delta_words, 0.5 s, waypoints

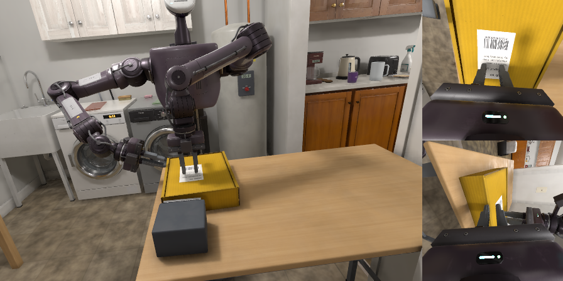R -212 353 768, 93 38 5, 38 -93 2, 14. L -99 349 684, 0 100 0, 100 0 10, 28. Base. Camera 436, -3 35 94, 100 8 0

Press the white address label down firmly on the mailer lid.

R right 0 L right 2 down 14 near 17 B500500500
